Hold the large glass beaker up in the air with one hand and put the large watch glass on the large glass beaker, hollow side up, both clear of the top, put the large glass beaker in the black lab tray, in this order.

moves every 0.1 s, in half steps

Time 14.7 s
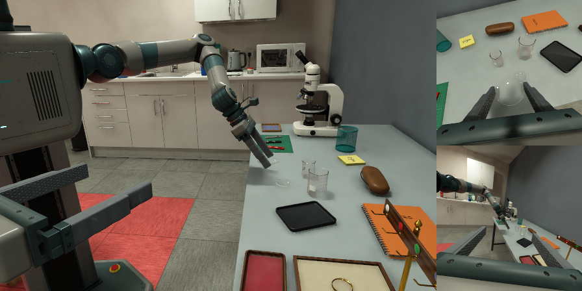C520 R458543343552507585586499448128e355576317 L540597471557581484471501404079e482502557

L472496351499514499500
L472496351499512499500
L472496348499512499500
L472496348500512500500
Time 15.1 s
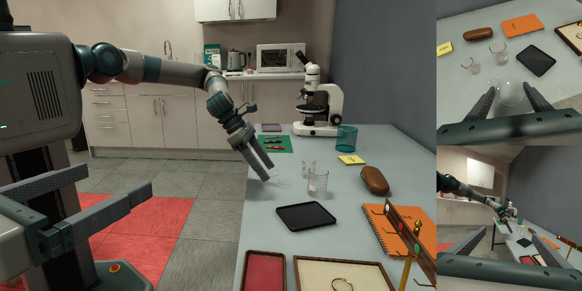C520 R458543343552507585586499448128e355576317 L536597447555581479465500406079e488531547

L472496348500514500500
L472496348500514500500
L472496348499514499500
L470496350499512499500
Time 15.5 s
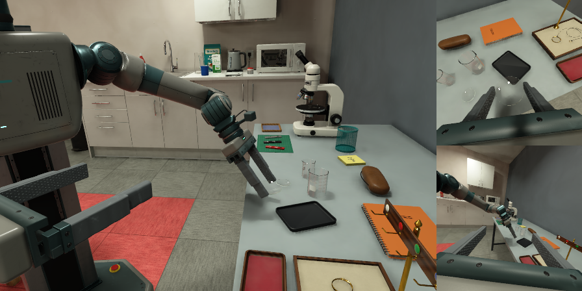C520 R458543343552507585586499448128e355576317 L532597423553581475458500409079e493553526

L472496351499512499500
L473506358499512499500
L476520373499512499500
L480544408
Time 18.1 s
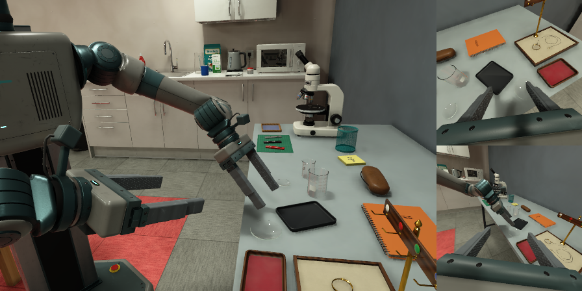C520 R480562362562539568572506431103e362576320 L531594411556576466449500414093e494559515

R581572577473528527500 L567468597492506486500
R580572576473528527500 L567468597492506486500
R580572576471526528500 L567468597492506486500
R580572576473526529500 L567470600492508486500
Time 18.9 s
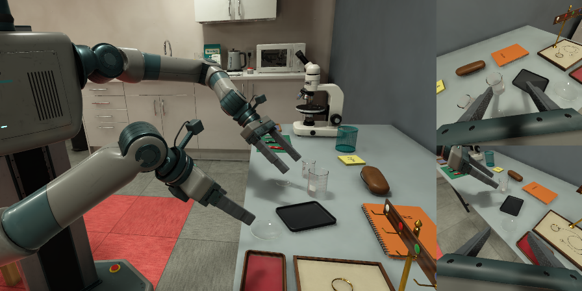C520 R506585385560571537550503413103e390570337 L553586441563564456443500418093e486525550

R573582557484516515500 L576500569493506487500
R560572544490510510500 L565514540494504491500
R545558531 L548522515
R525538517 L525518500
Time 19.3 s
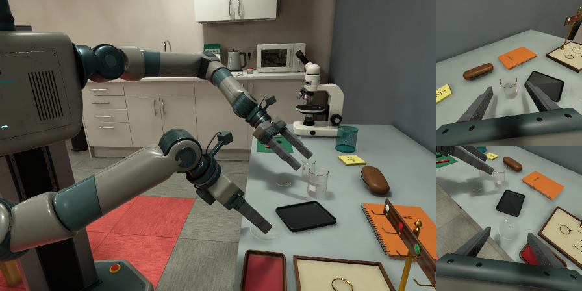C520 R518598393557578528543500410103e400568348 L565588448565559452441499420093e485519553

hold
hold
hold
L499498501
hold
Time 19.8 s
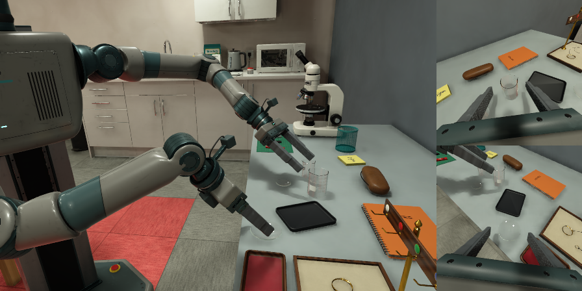C520 R518599394557578527543500410103e401568350 L566589448565558452441500419093e485521552

hold
hold
R497496500
R496494499
hold
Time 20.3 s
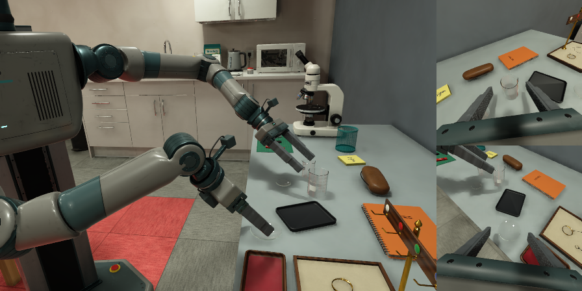C520 R518599394557578527543500410103e401568350 L566589448565558452441500419093e485521552

hold
hold
R503504503 L501508496
R508514506 L510522490
R518528510 L523546480e510566473
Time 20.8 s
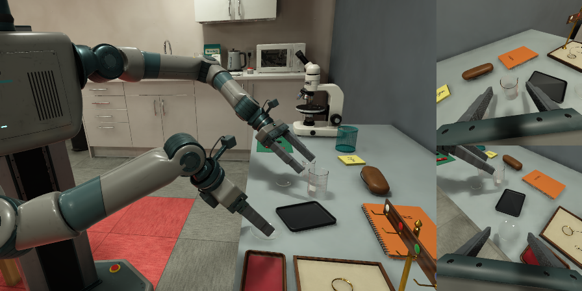C520 R519600394557578528543500410103e401568351 L566590447565558452441500420093e485524552

R525538514 L533562473e512584463
R530542516 L536570471e513588456
R527538516 L536566471e510582456
R523532511 L528554475e509568460
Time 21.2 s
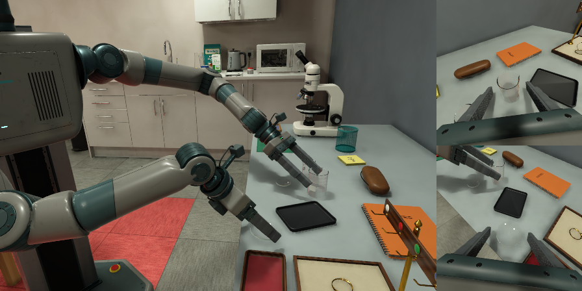C520 R523606396557578528543501410103e404568355 L572600444565559452441500419093e487536546

R515522510 L523542480e506550469
R508514506 L513526487
hold
hold
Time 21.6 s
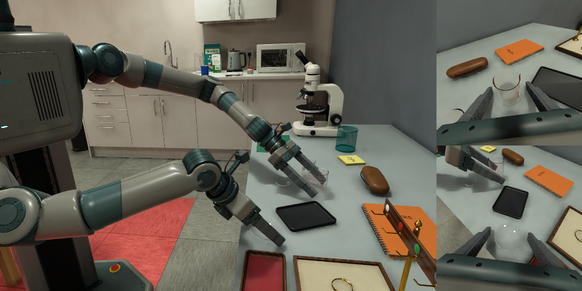C520 R526610397557578528543500410103e405568358 L576607440565558452441500420093e488542542

hold
hold
R497496500500500500471 L497498500500500500460
L497498500500500500460
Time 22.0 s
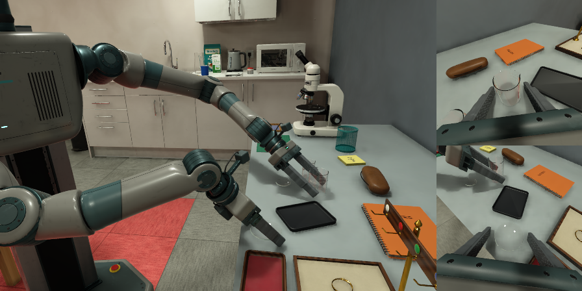C520 R526610397557578527543500410103e405568358 L576607440565558452441500419066e488542542

L497496500500500500469
hold
hold
L497496500500500497494
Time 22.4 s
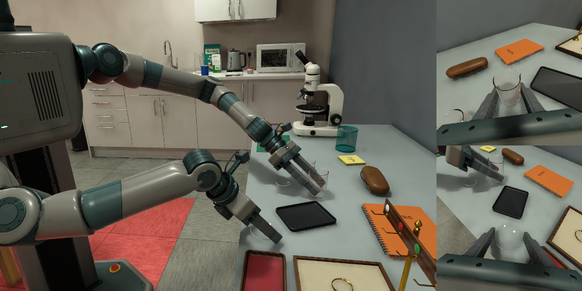C520 R526610397557578527543500410079e405568358 L576607440565559452441500419056e488542542

hold
R497498500
R497488500 L497486500500500500500
R497472500 L497466500
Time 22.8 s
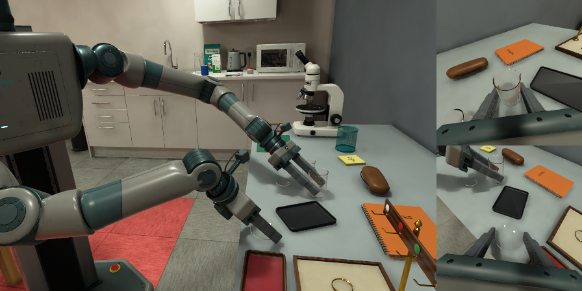C520 R526609397557578527543500410079e405568358 L576606440566558452441500419056e488543542

R497446500 L497434500
R497420500 L492400497500502500500
R499396501e523460492 L479382481500508500500
R500380503 L456382459500518500500
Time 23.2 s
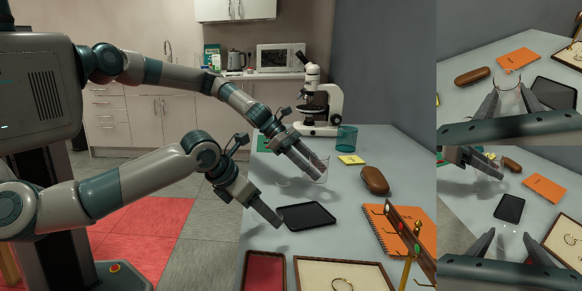C520 R526599397557578527543500410079e407564356 L575594440565558451440500420056e489535544

R500372506 L431404430500528500500
R501368504 L412436410500536500500
R504368507 L399464395500540500500
R510368510500498500500 L392480390500544500500e516516473
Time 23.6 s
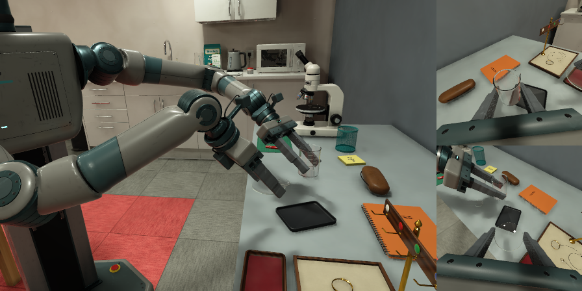C520 R527579398557578527543500410079e412554354 L563582427556558441427500431056e490531544

R522376523e544400507 L389488387499544501500e517522466
R538392536e549390524 L388490389499544501500e520524463
R548418543499498499500e548392534 L398492399499542501500
R548450543e542412543 L416492417499534499500
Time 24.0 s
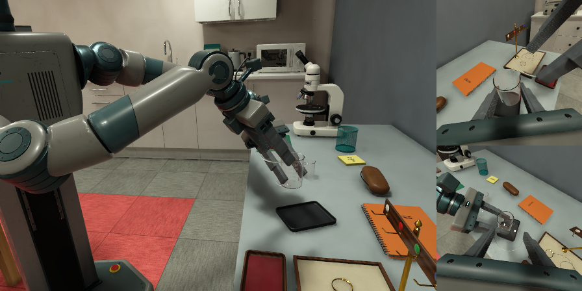C520 R533561402556578528544500410079e419538356 L545581410540559430413500450056e493535538

R538474533 L441492443499524499500
L465494467
R507494507
hold
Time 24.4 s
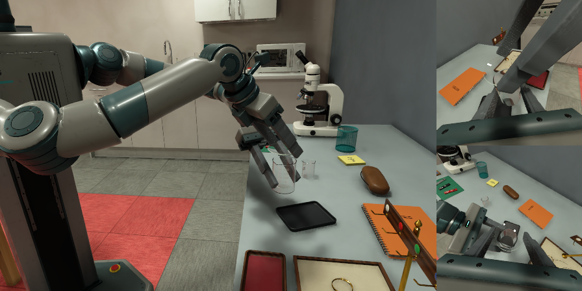C520 R538559406556578528544500410079e422531360 L538580403533558425408500460056e494537535

L494496497500502500500
hold
hold
hold
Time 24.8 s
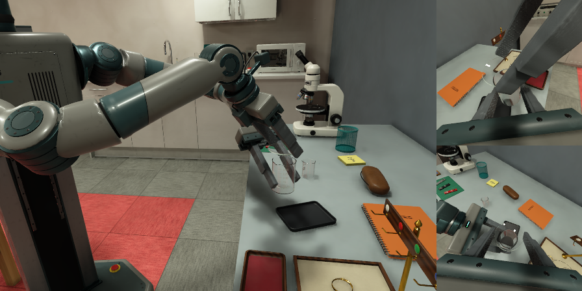C520 R538559406557578528544500410079e422531360 L538580403532558425408500460056e494537535

R497512500
R497524500
R497532500
R497530500
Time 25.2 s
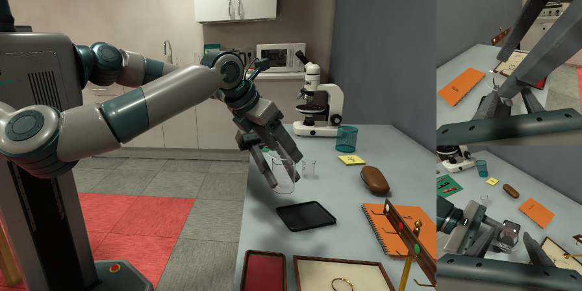C520 R538562406557578528544500410079e422533361 L538580403532558425408500460056e494537535

R497520500
hold
hold
hold
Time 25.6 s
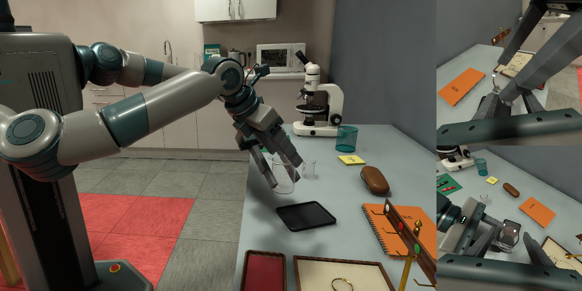C520 R538564406557578528544500410079e422534361 L538580403532558425408500460056e494537535

R496498501500500500516
hold
hold
hold
R496494499
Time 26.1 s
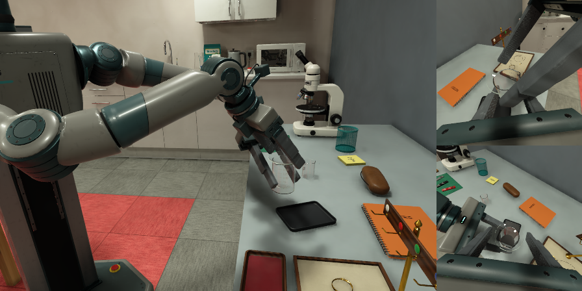C520 R538565406557578528544500410095e422534361 L538580403532558425408500460056e494537535

R489484494
R479470490
R463452483
R451440476
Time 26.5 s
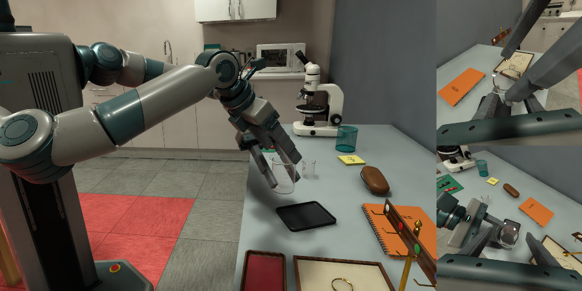C520 R535560405557578528544500410095e421534358 L538580403532558425408500460056e494537535

R434438467
R421444460
R408458453e461516426
R404470451e457522428
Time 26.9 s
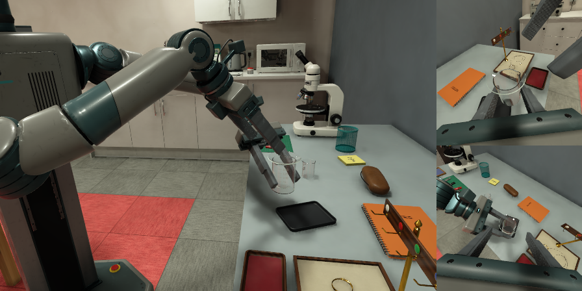C520 R523551399557577528544499410095e416534347 L538580403532558425408500460056e494537535

R417482458e461522440
R434488467e469520457
R459494481e482510476
R477496491
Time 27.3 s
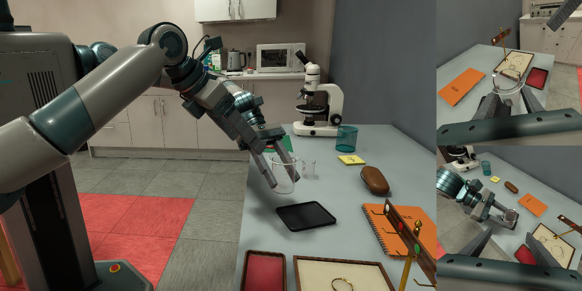C520 R513550394557577528544499410095e410537338 L538580403532558425408500460056e494537535

hold
hold
hold
L511502506500498500500
L527508513500496500500
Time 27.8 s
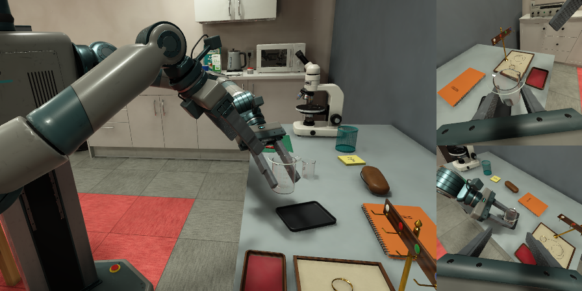C520 R512550394557578528544500410095e409537337 L538580403532558425408500460056e494537535

L549516522500494500500
L566526527500494500500
L575538530500494500500
L572550527500494497500
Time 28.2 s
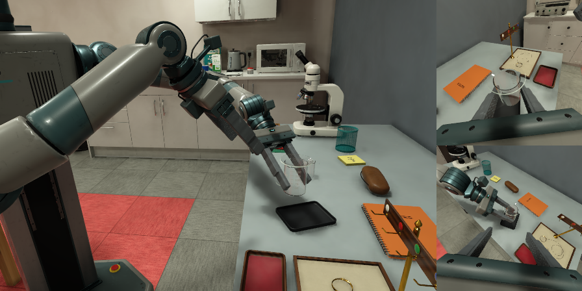C520 R513550394557578528544500410095e409537337 L548585406534558426409499458056e494537535

L555562522500494497500
L535574516
L517580509
L506578503
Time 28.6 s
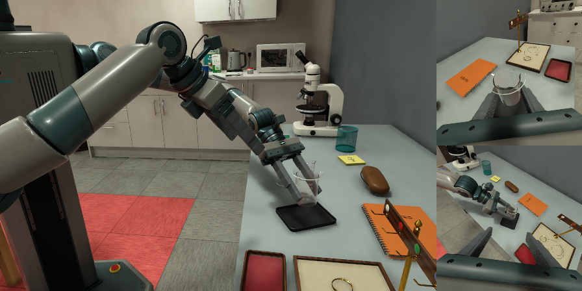C520 R513550394556578528545500410095e409537337 L555594409536558427410500456056e494541533

L499564501
L499548501
L496526501
L496512501
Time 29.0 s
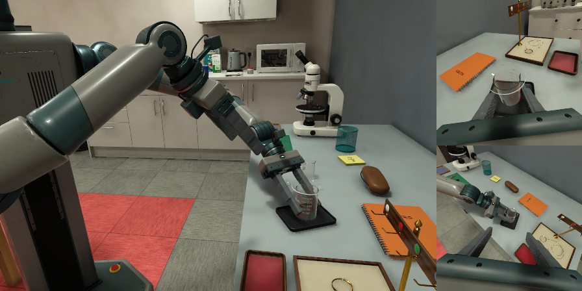C520 R513550394556578528545500410095e409537337 L556605409536558427410500455056e493546532

hold
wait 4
L497496497
hold
hold
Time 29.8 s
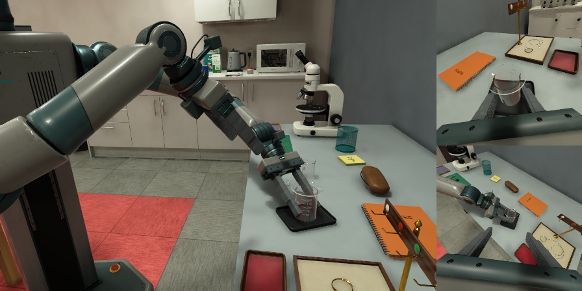C520 R513550394556578528544500410095e409537337 L556606409536558427410500455056e493546531

hold
hold
L497496500500500500524
hold
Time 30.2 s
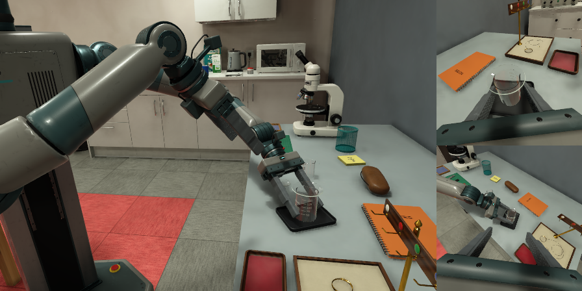C520 R513550394556578528545500410095e409537337 L556606409536558427410500455080e493546531

hold
hold
L491494508
L484490524
L473482546
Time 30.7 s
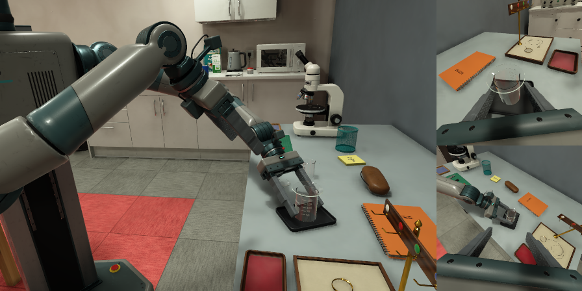C520 R513550394556578528545500410095e409537337 L555605410536558427411500455080e492546533

L460474570
L451462584
L448444590
L448428590
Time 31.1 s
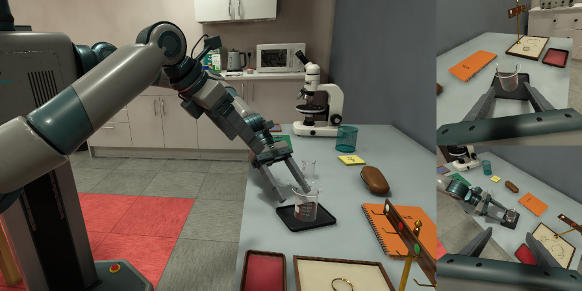C520 R513550394556578528545500410095e409537337 L550600423537558427411500455080e489535544

L450414586
L454416576
L461428560
L470450541
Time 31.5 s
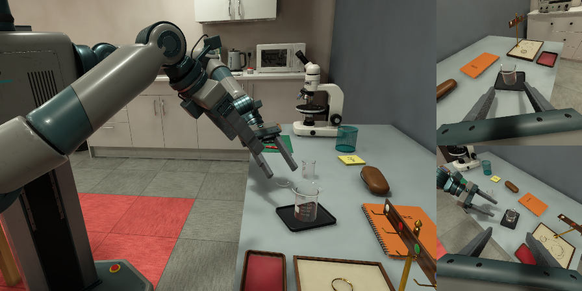C520 R512550394557578528545500410095e409537337 L544589434537558427411500455080e484513554

L480472522
hold
hold
hold
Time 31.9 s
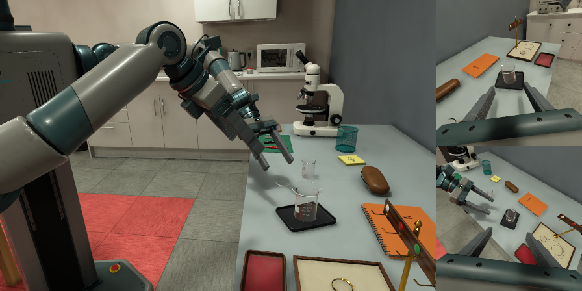C520 R513550394556578528545500410095e409537337 L542584438536558427411500455080e483507556

hold
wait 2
L493498501
hold
hold
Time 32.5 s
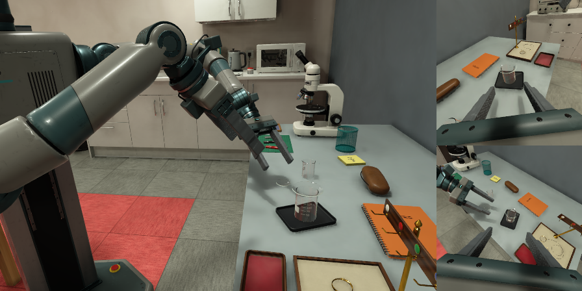C520 R513550394556578528545500410095e409537337 L541584438536558427410500455080e483507556

hold
hold
hold
hold
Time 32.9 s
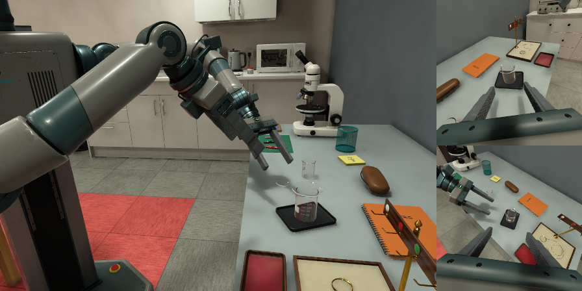C520 R513550394556578528545500410095e409537337 L541584438536558427410500455080e483507556

hold
hold
hold
hold
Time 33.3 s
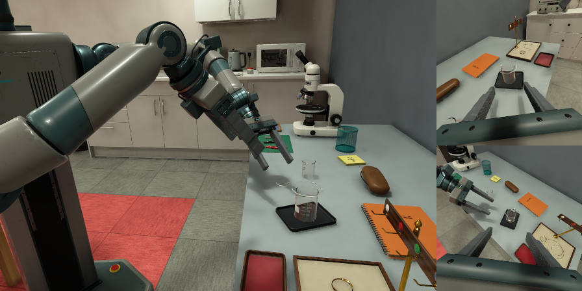C520 R513550394557578528545500410095e409537337 L541584438536558427410500455080e483507556

done
